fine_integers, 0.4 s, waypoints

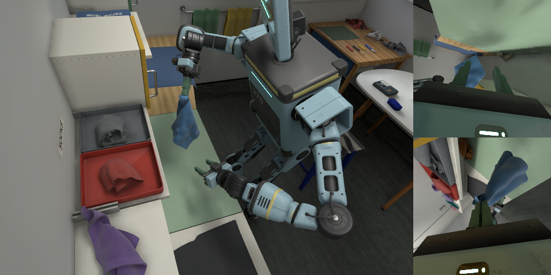R 449 -69 385, 35 66 -66, -63 -36 -69, 3. L 429 140 161, 29 -84 -45, 94 33 -1, 50. Base. Camera 697 667 1012, -30 -59 -75, -93 35 10
44851,-6929,38501,-20779,9783,-464,306,42873,14032,16141,12249,17412,-7650,5001,0,0,0

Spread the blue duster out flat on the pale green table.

44749,-7187,38670,-22037,6489,-1503,0,42259,12173,16714,11655,16530,-8140,5001,-22,34,5
